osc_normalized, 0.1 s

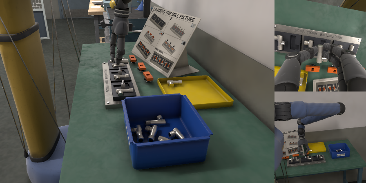R 417 -311 112, -13 -4 -99, -24 97 0, 13, tips 0 -18 176, 15 18 178, -15 17 178. Base. Camera 485 -1256 456, 2 88 -47, 100 -2 0

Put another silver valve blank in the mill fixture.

[-0.015, 0.006, -0.044, -0.005, 0.012, -0.026, 1.00, 0.000, 0.000, 0.000, 0.000, 0.000, 0.000, 0.000, 0.000, 0.000, 0.000, 0.000, 0.000]
